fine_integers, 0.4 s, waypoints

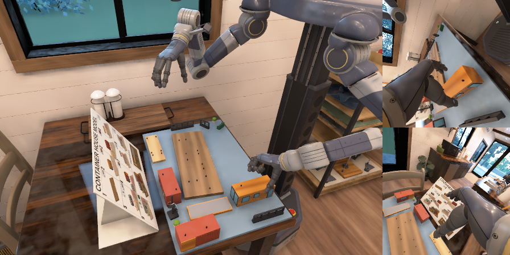R 533 -104 388, 14 30 -94, 93 29 23, 96, tips 15 -12 123, 21 106 124, 4 106 125, -13 107 122, -28 104 102. L 377 217 100, 38 -10 -92, 24 97 0, 86, tips 15 4 124, 24 -97 125, 6 -97 125, -10 -40 66, -22 -39 59. Base. Camera 919 585 787, -44 -66 -61, -84 55 1
53298,-10420,38757,-17601,-24767,-5066,9600,1493,-1203,12306,2112,10564,12424,394,10632,12533,-1256,10668,12163,-2815,10435,10223,37741,21743,10002,3274,27248,-723,8621,1513,411,12426,2365,-9718,12542,588,-9701,12533,-972,-3990,6561,-2160,-3913,5933,0,0,0

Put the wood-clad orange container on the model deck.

53349,-10425,38737,-17600,-24771,-5086,9600,1492,-1200,12307,2112,10562,12425,393,10631,12533,-1256,10666,12164,-2815,10434,10224,37955,21703,9644,3278,27237,-718,8560,1536,354,12424,2361,-9737,12539,583,-9719,12533,-976,-4001,6635,-2145,-3914,5928,-4,16,-1
